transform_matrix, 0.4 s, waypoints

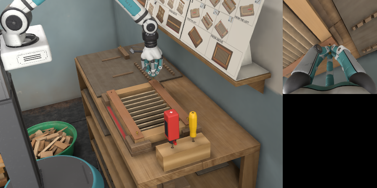R 623 -121 108, 0 0 -100, 100 0 0, 0, tips 0 -8 145, 7 -2 146, 5 6 145, -4 6 146, -7 -2 145. Base. Camera 104 -1552 882, 26 82 -50, 94 -34 -8
matrix: -0.004 1.000 0.003 0.623 1.000 0.004 -0.003 -0.121 -0.003 0.003 -1.000 0.108; gripper: 0.000; thumb: 0.000 -0.008 0.145; index: 0.007 -0.002 0.146; middle: 0.005 0.006 0.145; ring: -0.004 0.006 0.146; little: -0.007 -0.002 0.145
base: 0.000 0.000 0.000

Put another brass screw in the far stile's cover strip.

matrix: -0.004 1.000 0.008 0.622 1.000 0.004 -0.002 -0.121 -0.002 0.008 -1.000 0.105; thumb: 0.000 0.001 0.141; index: -0.007 0.003 0.136; middle: -0.002 -0.003 0.139; ring: 0.005 -0.007 0.136; little: 0.006 0.002 0.137
